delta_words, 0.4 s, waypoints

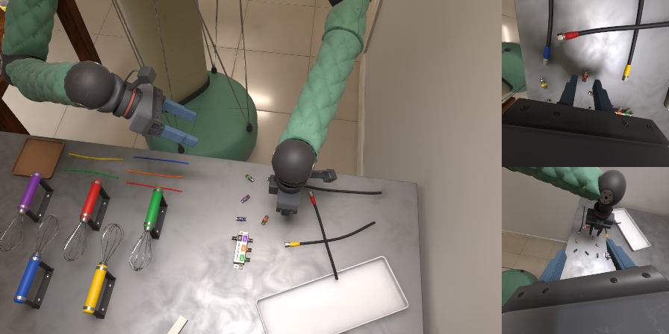R -127 748 514, 82 57 -6, 13 -30 -94, 75. L 84 966 441, 0 100 0, -14 0 -99, 29. Camera 1814, 0 87 49, 100 0 0

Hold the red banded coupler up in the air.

R right 0 L left 10 down 39 away 1 ccw 1
